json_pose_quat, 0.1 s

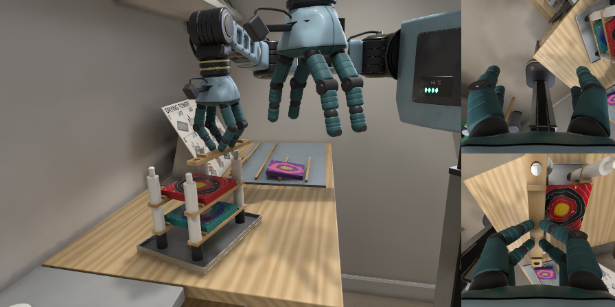R 535 -202 225, -1 0 -100, 56 -83 -1, 6, tips 18 -13 130, 19 9 129, -19 8 131, -19 -14 130. L 498 41 303, 0 0 -100, 0 -100 0, 112, tips 19 66 131, 19 -66 131, -19 -66 131, -19 66 131. Base. Camera 762 385 372, -37 -89 -26, -91 40 -6
{"right": {"position": [0.535, -0.202, 0.225], "rotation": [0.002, -0.956, -0.293, 0.005], "gripper": 0.006, "thumb": [0.018, -0.013, 0.130], "index": [0.019, 0.009, 0.129], "middle": [-0.019, 0.008, 0.131], "ring": [-0.019, -0.014, 0.130]}, "left": {"position": [0.498, 0.041, 0.303], "rotation": [0.001, -1.000, 0.000, 0.001], "gripper": 0.112, "thumb": [0.019, 0.066, 0.131], "index": [0.019, -0.066, 0.131], "middle": [-0.019, -0.066, 0.131], "ring": [-0.019, 0.066, 0.131]}, "base": [0.000, 0.000, 0.000]}

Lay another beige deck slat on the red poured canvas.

{"right": {"position": [0.542, -0.195, 0.221], "rotation": [0.000, -0.956, -0.292, -0.002], "gripper": 0.000, "thumb": [0.018, -0.004, 0.126], "index": [0.019, -0.005, 0.122], "middle": [-0.019, -0.011, 0.121], "ring": [-0.019, 0.004, 0.123]}}
